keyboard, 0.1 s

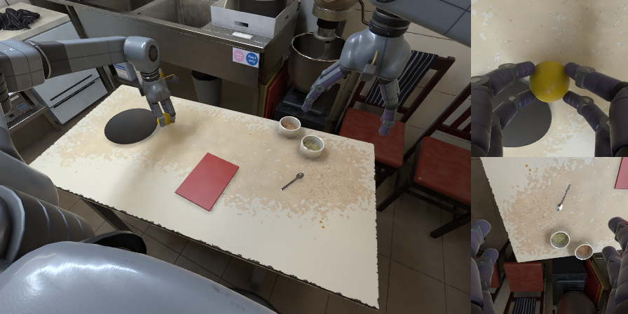R 258 345 412, 0 100 0, -89 0 46, 151, tips 22 -87 176, 22 87 176, -22 87 176, -22 -87 176. L -284 606 684, 0 100 0, 54 0 -84, 37, tips 22 28 176, 22 -28 175, -22 -29 176, -22 29 175. Camera 673, 0 78 62, 100 0 0

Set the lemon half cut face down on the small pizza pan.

L> a24 w3 x15
